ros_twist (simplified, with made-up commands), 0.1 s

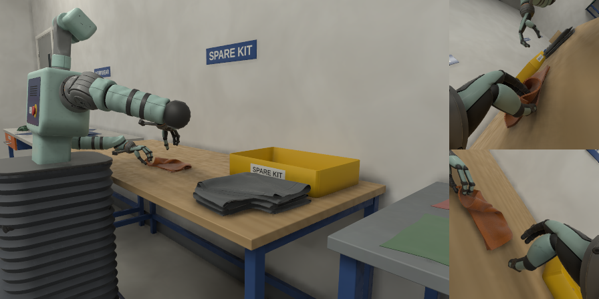R 440 -109 137, 16 7 -99, 89 42 17, 47, tips 13 9 104, 18 69 105, 4 69 105. L 449 153 25, 28 -54 -79, -37 70 -61, 21, tips 13 -21 105, 18 -54 106, 4 -55 105. Base. Camera -288 -1369 349, 63 76 -16, 77 -63 0

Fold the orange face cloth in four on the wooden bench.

right_twist: {linear: {x: 0.000, y: 0.000, z: 0.000}, angular: {x: 0.00, y: 0.00, z: 0.00}}
right_gripper: {position: 0.047}
right_thumb: {thumb_x: 0.000, thumb_y: 0.000, thumb_z: 0.000}
right_index: {index_x: 0.000, index_y: 0.000, index_z: 0.000}
right_middle: {middle_x: 0.000, middle_y: 0.000, middle_z: 0.000}
left_twist: {linear: {x: -0.002, y: 0.008, z: -0.003}, angular: {x: 0.09, y: 0.08, z: 0.00}}
left_gripper: {position: 0.011}
left_thumb: {thumb_x: 0.000, thumb_y: -0.016, thumb_z: 0.000}
left_index: {index_x: 0.000, index_y: 0.017, index_z: 0.000}
left_middle: {middle_x: 0.000, middle_y: 0.015, middle_z: 0.000}
cmd_vel: {linear: {x: 0.000, y: 0.000}, angular: {z: 0.00}}
